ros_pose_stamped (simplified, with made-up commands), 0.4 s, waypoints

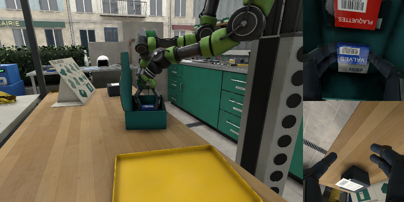R 486 -336 123, 14 -12 -98, 50 87 -4, 65, tips 0 -42 146, 12 41 147, -12 40 146. L 472 -38 49, 0 0 -100, 100 -5 0, 54, tips 0 35 145, 12 -37 147, -12 -37 147. Base. Camera 491 754 316, -5 -96 -29, -100 5 -2
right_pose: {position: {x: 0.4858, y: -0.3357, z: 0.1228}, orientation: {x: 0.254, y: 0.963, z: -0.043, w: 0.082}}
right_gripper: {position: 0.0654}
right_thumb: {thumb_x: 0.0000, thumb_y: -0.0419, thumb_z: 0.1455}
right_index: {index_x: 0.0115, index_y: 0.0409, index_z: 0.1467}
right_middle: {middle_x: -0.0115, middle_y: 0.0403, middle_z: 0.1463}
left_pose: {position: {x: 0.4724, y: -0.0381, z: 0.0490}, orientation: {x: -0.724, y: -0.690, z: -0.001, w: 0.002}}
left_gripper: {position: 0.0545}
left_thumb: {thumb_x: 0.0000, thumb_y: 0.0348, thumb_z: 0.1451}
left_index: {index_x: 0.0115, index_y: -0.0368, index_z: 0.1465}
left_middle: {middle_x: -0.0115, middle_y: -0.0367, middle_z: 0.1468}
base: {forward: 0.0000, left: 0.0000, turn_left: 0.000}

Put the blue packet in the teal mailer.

right_pose: {position: {x: 0.4858, y: -0.3354, z: 0.1229}, orientation: {x: 0.254, y: 0.963, z: -0.043, w: 0.082}}
right_gripper: {position: 0.0653}
right_thumb: {thumb_x: 0.0000, thumb_y: -0.0420, thumb_z: 0.1455}
right_index: {index_x: 0.0115, index_y: 0.0414, index_z: 0.1465}
right_middle: {middle_x: -0.0115, middle_y: 0.0406, middle_z: 0.1464}
left_pose: {position: {x: 0.4721, y: -0.0383, z: 0.0218}, orientation: {x: -0.725, y: -0.689, z: 0.000, w: 0.000}}
left_gripper: {position: 0.0400}
left_thumb: {thumb_x: 0.0000, thumb_y: 0.0244, thumb_z: 0.1433}
left_index: {index_x: 0.0115, index_y: -0.0272, index_z: 0.1455}
left_middle: {middle_x: -0.0115, middle_y: -0.0272, middle_z: 0.1457}
